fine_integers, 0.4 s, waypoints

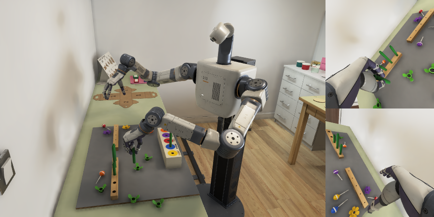R 470 -450 280, 0 0 -100, 100 0 0, 96, tips 15 -12 123, 21 106 124, 4 106 125, -13 107 122, -28 104 102. L 620 -23 171, 2 0 -100, -64 77 -1, 6, tips 15 -33 124, 23 -52 125, 6 -55 126, -10 -42 58, -22 -41 53. Base. Camera 1101 789 806, -57 -71 -41, -78 62 1
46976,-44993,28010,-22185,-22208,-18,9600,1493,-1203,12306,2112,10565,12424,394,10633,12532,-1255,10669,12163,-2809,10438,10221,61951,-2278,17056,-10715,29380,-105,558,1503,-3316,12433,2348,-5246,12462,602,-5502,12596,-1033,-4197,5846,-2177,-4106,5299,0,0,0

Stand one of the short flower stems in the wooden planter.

46981,-44998,28011,-22193,-22214,-3,9600,1492,-1200,12307,2112,10562,12425,393,10631,12533,-1256,10666,12164,-2809,10436,10223,53113,-1330,17887,-6332,30715,-56,0,1362,-4013,12218,2358,-5220,12446,564,-4834,12296,-1033,-4297,5646,-2151,-4123,5193,-2,2,0
